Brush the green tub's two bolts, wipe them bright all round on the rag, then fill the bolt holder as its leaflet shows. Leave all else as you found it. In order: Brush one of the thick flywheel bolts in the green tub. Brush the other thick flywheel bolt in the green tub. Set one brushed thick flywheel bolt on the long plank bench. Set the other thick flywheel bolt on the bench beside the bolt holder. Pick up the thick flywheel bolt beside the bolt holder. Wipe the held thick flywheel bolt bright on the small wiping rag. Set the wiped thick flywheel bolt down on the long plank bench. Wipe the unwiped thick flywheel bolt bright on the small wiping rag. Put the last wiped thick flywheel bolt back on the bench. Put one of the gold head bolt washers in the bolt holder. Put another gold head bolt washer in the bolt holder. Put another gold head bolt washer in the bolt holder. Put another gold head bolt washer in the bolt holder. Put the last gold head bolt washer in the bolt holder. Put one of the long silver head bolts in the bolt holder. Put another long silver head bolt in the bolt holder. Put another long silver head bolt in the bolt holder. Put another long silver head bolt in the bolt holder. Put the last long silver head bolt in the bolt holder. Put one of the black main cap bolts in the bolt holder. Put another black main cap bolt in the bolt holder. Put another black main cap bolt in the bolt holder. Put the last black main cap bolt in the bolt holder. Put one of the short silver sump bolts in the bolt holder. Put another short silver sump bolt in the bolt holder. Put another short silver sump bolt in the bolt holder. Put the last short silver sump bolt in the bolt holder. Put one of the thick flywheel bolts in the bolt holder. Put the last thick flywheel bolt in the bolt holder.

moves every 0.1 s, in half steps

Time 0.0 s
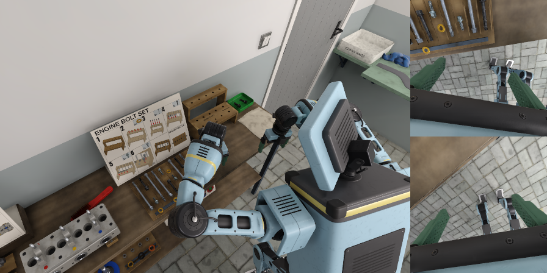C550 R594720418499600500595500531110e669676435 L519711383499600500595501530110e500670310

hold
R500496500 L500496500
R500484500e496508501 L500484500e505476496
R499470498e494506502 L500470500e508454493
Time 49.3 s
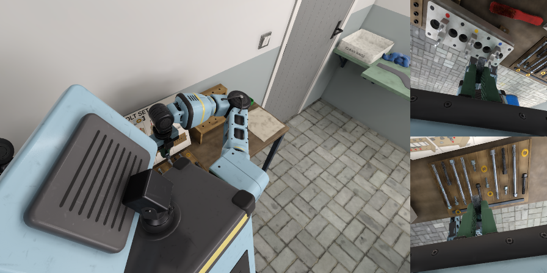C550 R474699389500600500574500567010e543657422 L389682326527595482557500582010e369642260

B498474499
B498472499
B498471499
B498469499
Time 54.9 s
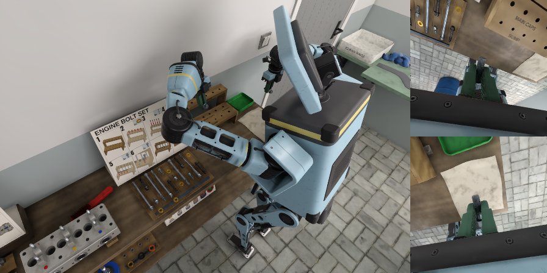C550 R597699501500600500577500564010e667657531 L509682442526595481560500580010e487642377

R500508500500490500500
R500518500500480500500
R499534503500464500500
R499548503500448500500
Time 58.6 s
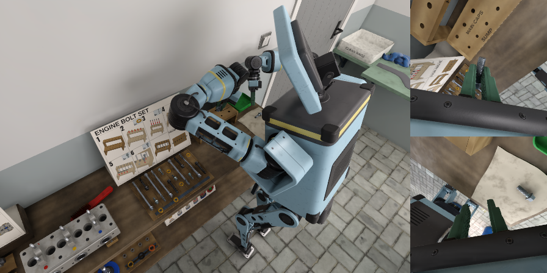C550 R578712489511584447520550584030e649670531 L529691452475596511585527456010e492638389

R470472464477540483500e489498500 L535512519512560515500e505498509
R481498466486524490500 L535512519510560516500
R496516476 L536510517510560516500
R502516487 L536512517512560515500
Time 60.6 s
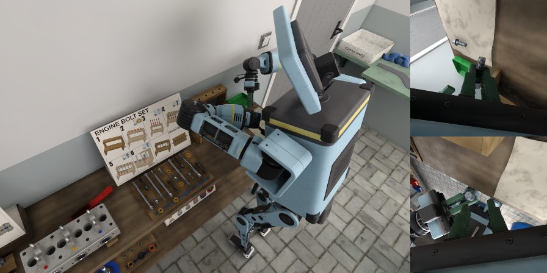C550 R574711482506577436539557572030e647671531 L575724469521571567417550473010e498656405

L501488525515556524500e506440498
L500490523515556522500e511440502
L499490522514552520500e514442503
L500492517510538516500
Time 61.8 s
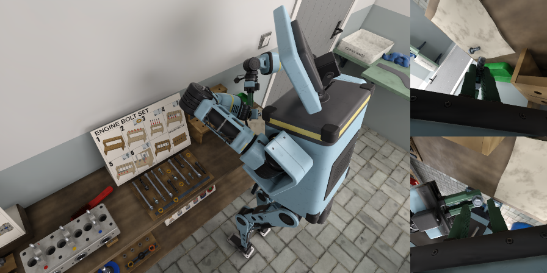C550 R574711481506577436539557572030e647671531 L576722475540569561408529527010e501639407

R503516478
R504520477
R504518482
R502514489
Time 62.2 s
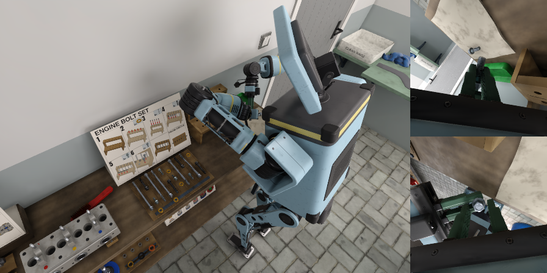C550 R575715476506577436539557572030e647673531 L576722475540569561408529527010e501639407

R500508494
hold
hold
R500500500500500500470
hold
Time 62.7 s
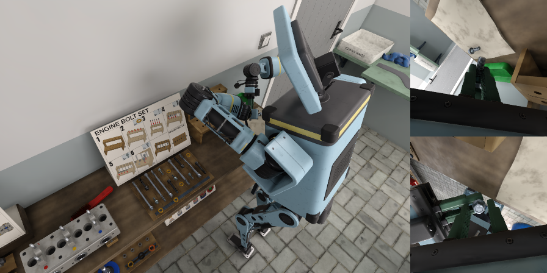C550 R575716476506577436539557572026e647674531 L576722475540569561408529527010e501639407

hold
hold
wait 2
L500500500500500500515
hold
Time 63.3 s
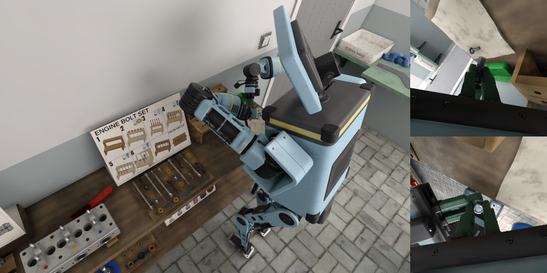C550 R575716476506577436539557572016e647674531 L576722475540569561408529527016e501639406

hold
hold
L496494495
L491484486
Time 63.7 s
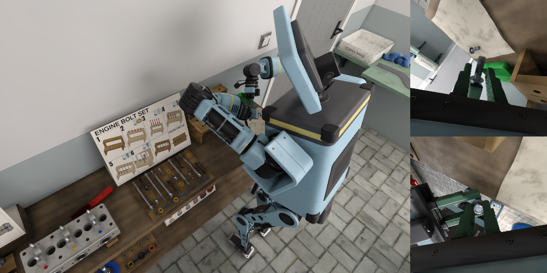C550 R575716476506577436539557572016e647674531 L575721474540569561408529527025e501639406

R503500501501498504500 L489482483497488497475
R505502502503492508500 L491490486488470491500
R509508507506480517500 L497502492483454487500
R515514512511466530500 L505514502482446485500
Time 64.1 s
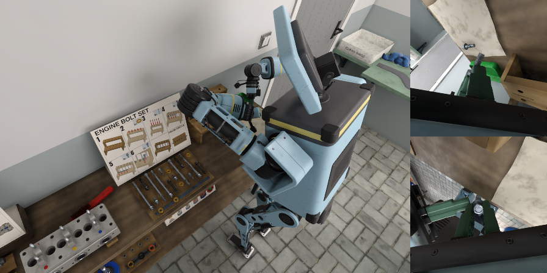C550 R576717477505580440525558578016e648674531 L574719472529572564407538500000e500639404

R521518516513452542500 L509522507481444483500
R524520519516442550500 L510522509481444483500
R526522518518438555500e549498499 L510522509481444483500
R526524518519436557500 L509524507481442483500
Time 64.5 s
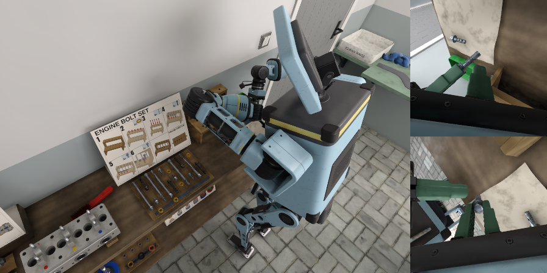C550 R581722481496587451468545583016e656675531 L576724474512578562423546457000e504648412

R526522518519436557500 L508524505479442484500
R526522518519436557500 L510524505479444484500
R524520519519436557500 L511522507481444483500
R525522516519436557500 L510522505481444483500
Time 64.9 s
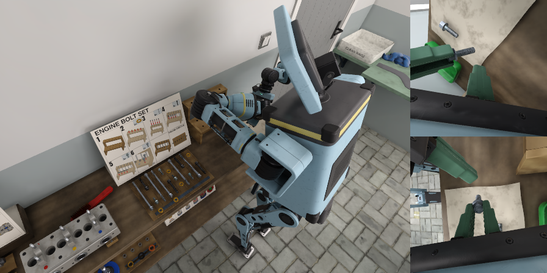C550 R587727485480589458420509559016e671676529 L578730475498586551456545422000e510657420

R525520516519436557500 L512522504479444484500
R524518514519436557500 L512522504480444486500
R524518514518438555500 L514522503482446485500
R522516513517440553500 L513520502484448485500e526528518
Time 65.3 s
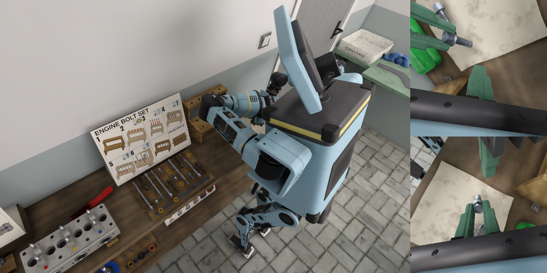C550 R592731488463582457407466514016e687674524 L581734476490593535498535406000e517665425

R521514511516444550500 L511518502484450485500e525524516
R521514511517448547500 L511518502484454487500
R521512511516450545500 L512516504485456488500
R521512510513450542500 L514518503484454487500
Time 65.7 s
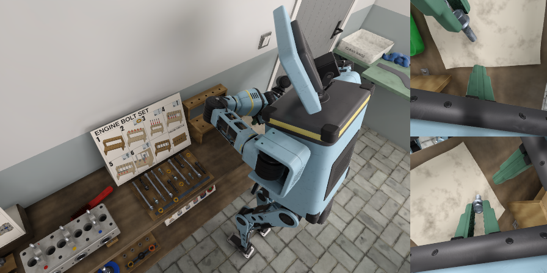C550 R597734491454573450427437474016e696672520 L583738476490597520535522409000e522671428

R520512508513452542500 L516520503481448483500
R515510507510462534500 L516520503481446483500
R510506505508476523500 L516520503482448485500
R507504502504486511500 L514516503485456488500
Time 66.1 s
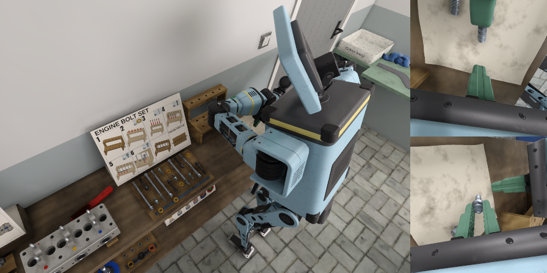C550 R600736492452567443451426454016e698672518 L587743477497600504569505428000e527678429

L510510503490470491500
L506506500496484495500
L502502499499494498500
hold
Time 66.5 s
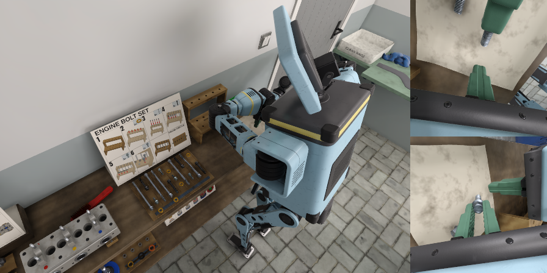C550 R600736492453567443452426453016e698672518 L588744477500600500577500436000e528681429

hold
R500502500 L500502500
R500512500 L500510500
R500524500 L500518500
R500524500 L500524500
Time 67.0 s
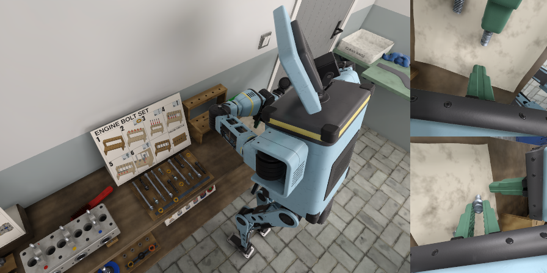C550 R600739492453567443452426453016e698673518 L588746477500600500577500436000e528682429

R499518498 L501526502
R500510500 L501522502
L500516500
L499510498
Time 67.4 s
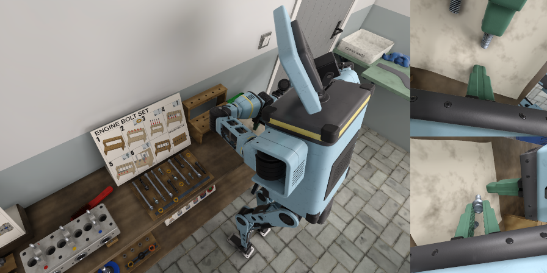C550 R600741492452566442452425454016e697674518 L588750477500600501577500436000e529685428

hold
hold
R500502500
R503504503499504496500
R516504522484526478500
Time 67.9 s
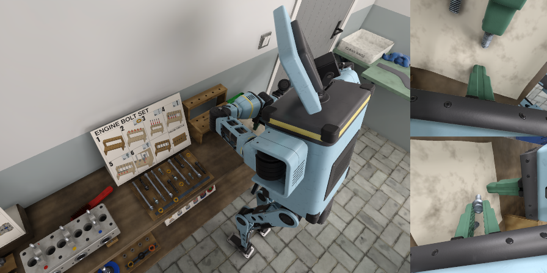C550 R600741492452566442451426455016e697674518 L588750477500600501577501436000e529685428

R532504540468548459500
R541502549461558451500
R542502551459560447500
R542502551459560447500
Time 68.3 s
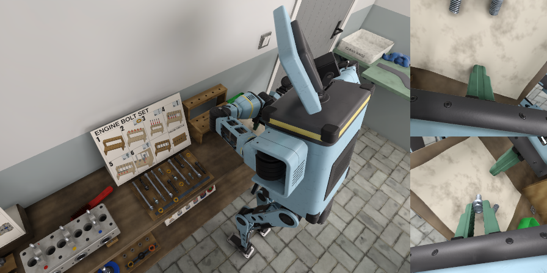C550 R608741501452566443419442501016e701670516 L588750477500600501577501436000e529685428

R535500545461556451500
R504492505476534468500
R467486463
R441492432499502498500e476516515
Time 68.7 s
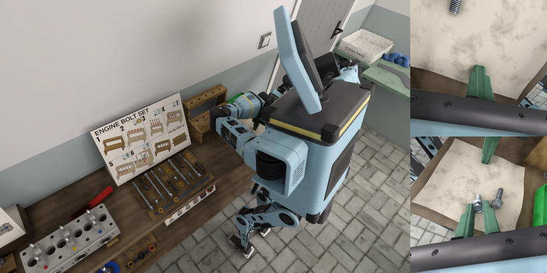C550 R609740502453567443412465532016e702669516 L588750477500600501577501436000e529685428

R436504425 Le501496502
R459508451
R491510486497504497500
R516506520482526479500
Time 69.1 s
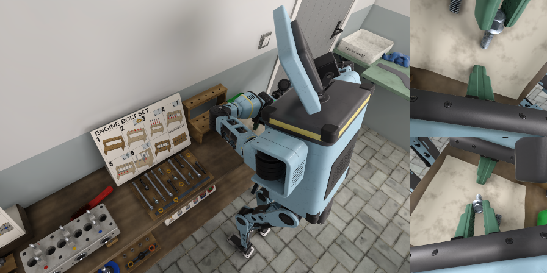C550 R600741492452567443412466534016e697673519 L588750477500600501577501436000e529684429

R534502541466548459500
R541502549460558449500
R542502551459560447500
R540502551460558449500
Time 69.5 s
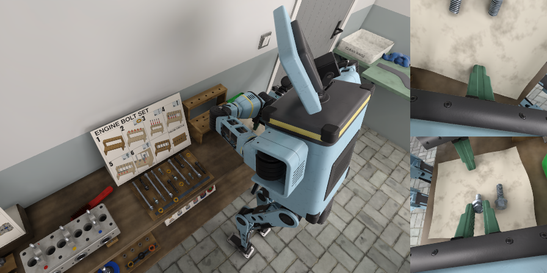C550 R608741501452567443430510570016e701669517 L588750477500600501577501436000e529684429

R535500545461554452500
R504492505476534470500
R467486461492512490500
R441492432499502498500
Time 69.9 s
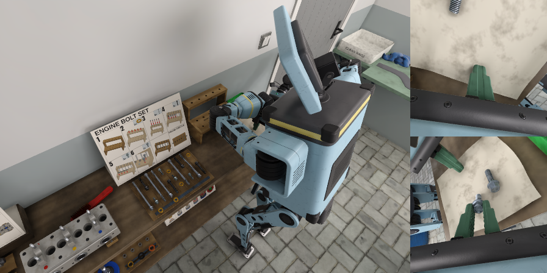C550 R609740502452567443455538581016e702668516 L588750477500600501577501436000e529684429

R436504425
R459510451
R489510487497504497500
R518506519482524479500
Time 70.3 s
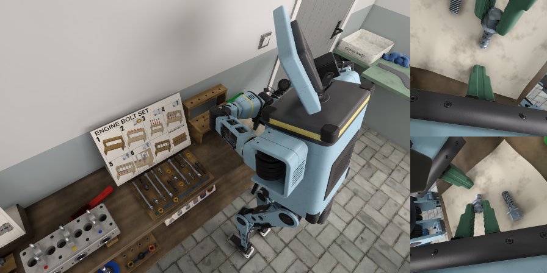C550 R600741492452567443457539582016e697673519 L588750477500600501577501436000e529684429

R534502541466548459500
R541502549461558451500
R541502549460560449500
R541502549458560449500
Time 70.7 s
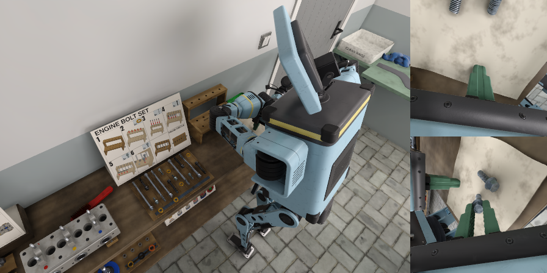C550 R608741501452567443508568573016e701669516 L588750477500600501577501436000e529684429

R539502548461554452500
R524502530476534468500
R509502512
hold
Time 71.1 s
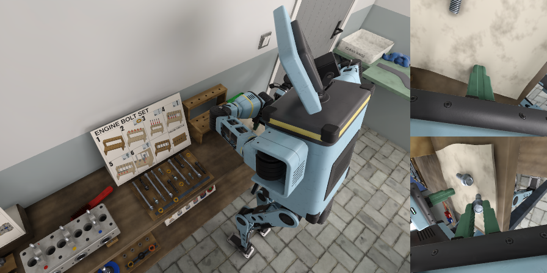C550 R613741508452567443541575552016e703667515 L588750477500600501577501436000e529684429

hold
R478492474
R455486448
R438494429e472518517
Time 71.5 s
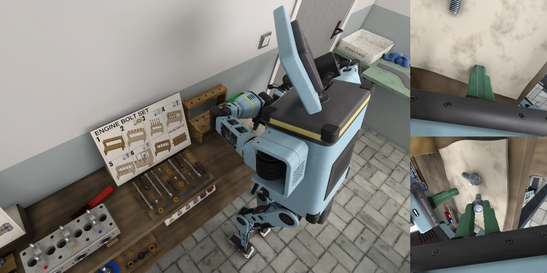C550 R609740502453567443541574553016e702668516 L588750477500600501577501436000e529684429

R436506425e463522522
R459510451
R491508486497504497500
R518504521482526479500
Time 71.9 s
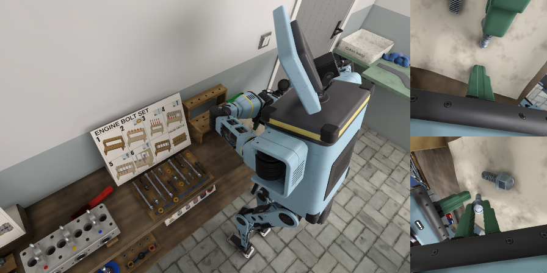C550 R600741492453567443542574552016e696672519 L588750477500600501577501436000e529684429

R534504541466548459500
R541504549461556451500
R542504551459558447500
R542504551459560447500
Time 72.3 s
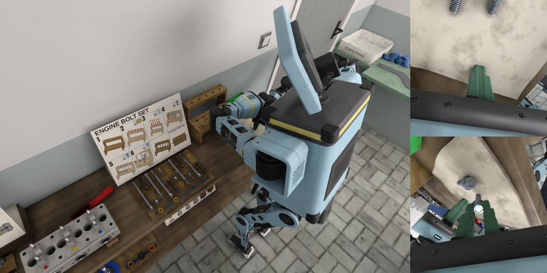C550 R608741501452566442578562507016e701668517 L588750477500600501577501436000e529684429

R535502545462556450500
R504494505476534468500
R469486462491512488500
R444494433
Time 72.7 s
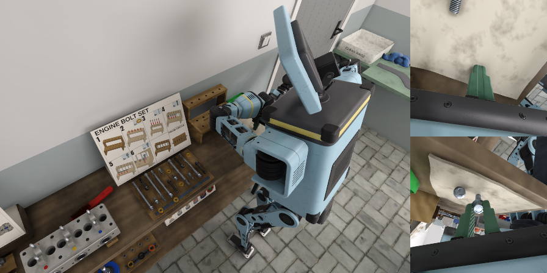C550 R609740502453567442588540475016e701668517 L588750477500600501577501436000e529684429

R436506425
R459510451
R489508487497504497500
R518506519482526479500
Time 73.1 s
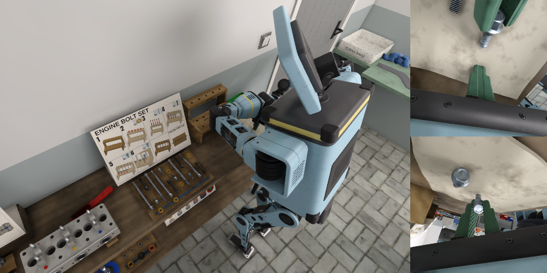C550 R600741492453567442588540473016e696672519 L588750477500600501577501436000e529684429

R536504540468548459500
R542504551460558449500
R543504553457560447500
R542504551457560447500
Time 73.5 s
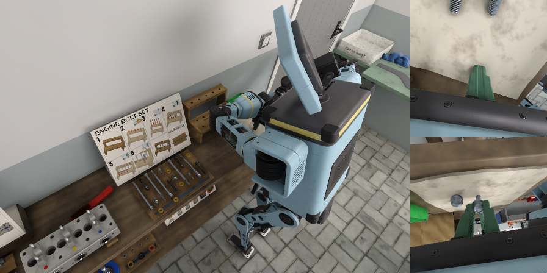C550 R608741501452566442575497434016e701669517 L588750477500600501577501436000e529684429

R537500542461556451500
R504492505476534468500
R468484465
R442492434e472514517
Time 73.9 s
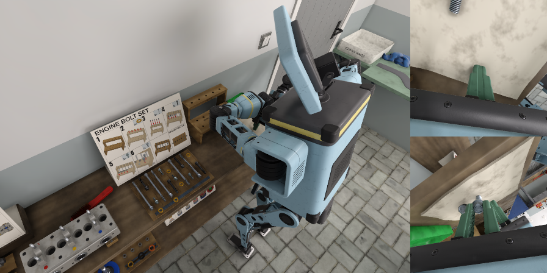C550 R609740502453567442552468421016e701668517 L588750477500600501577501436000e529684429

R436506425e463518522
R459510451
R491510486497506497500
R518506519482526479500
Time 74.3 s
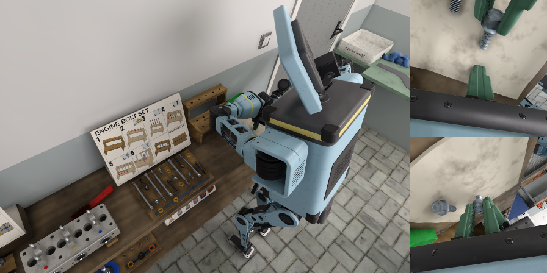C550 R600741492452567443550467420016e696671520 L588750477500600501577501436000e529683429

R534502541466548459500
R541502549461558451500
R542502551460558449500
R539502549457558447500
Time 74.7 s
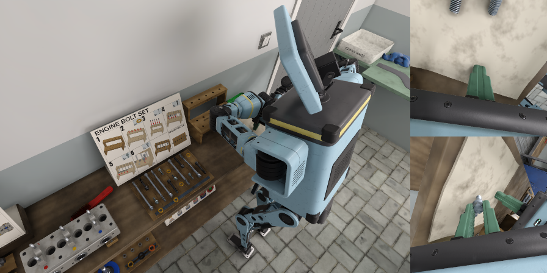C550 R608741501452566443501435424016e701668517 L588750477500600501577501436000e529683429

R536502546461556451500
R524502530478534470500
hold
hold
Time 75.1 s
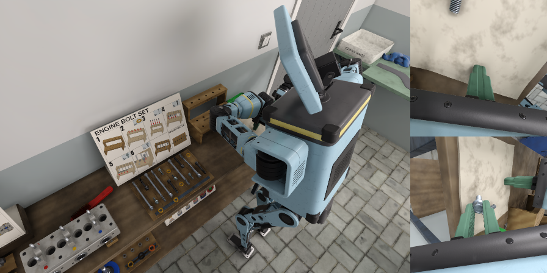C550 R613741508452566443467426442016e703666516 L588750477500600501577501436000e529683429

R500502500500500500500
hold
hold
R499488498503496501500
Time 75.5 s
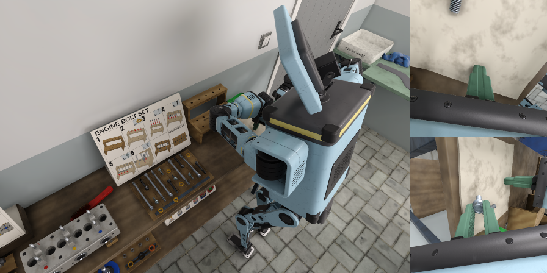C550 R613741508452566443466426442016e703666516 L588750477500600501577501436000e529683429

R499474498506492504500
R504476494514480516500
R511486490524466530500
R516494486532452541500
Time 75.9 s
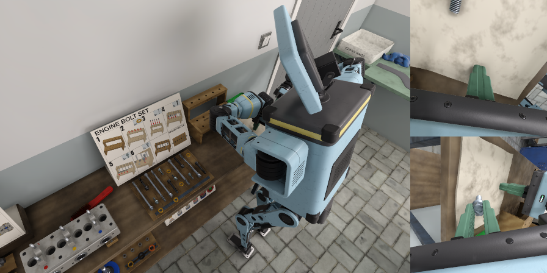C550 R615737506453567443484430431016e705664514 L588750477500600501577501436000e529683429

R515498484539444549500
R508502476538446558500
R500508466532448563500
R496510461523454564500
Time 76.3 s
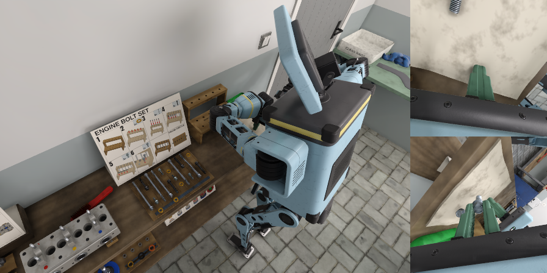C550 R617737501448562441541457419016e708663512 L588750477500600501577501436000e529683429

R491510458519458563500
R490510461515464558500
R491510465512470551500
R496514476509478537500
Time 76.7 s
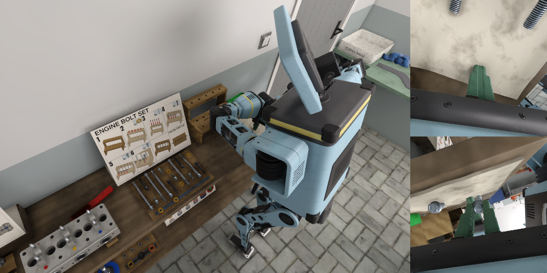C550 R615740492442545432573492432016e705666514 L588750477500600501577501436000e529683429

R500522487507488519500
R501526496502496506500
R499524498
R500516500
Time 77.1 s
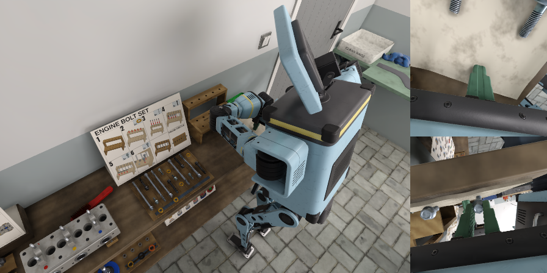C550 R615744490442542430577500436016e703670515 L588750477500600501577501436000e529683429

hold
R500504500
R500504500
hold
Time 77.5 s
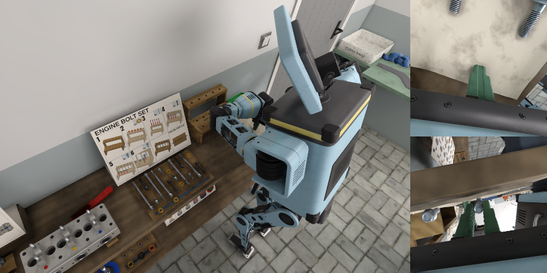C550 R615745491442541430577500436016e702670515 L588750477500600501577501436000e529683429

R500502500502500499516
hold
hold
hold
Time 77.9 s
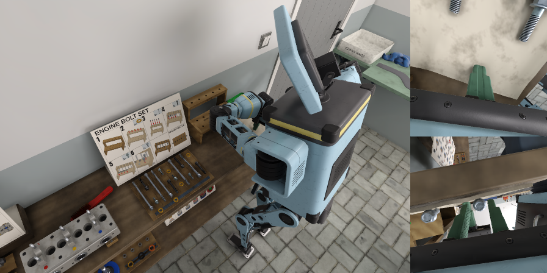C550 R615745490442542430577500436032e702670515 L588750477500600501577501436000e529683429

hold
R501494504
R505482509
R499472526500504500503
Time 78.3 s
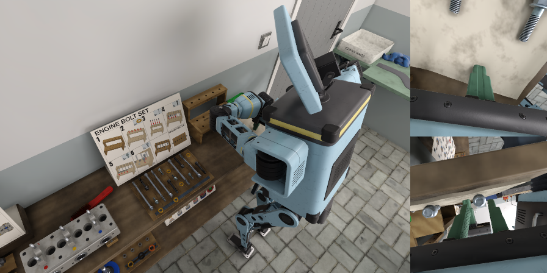C550 R615743492442542430577500436032e703669515 L588750477500600501577501436000e529683429

R483470547500510500500
R461478561500516500500
R444492567500520500500
R447502558500518500500e471512519
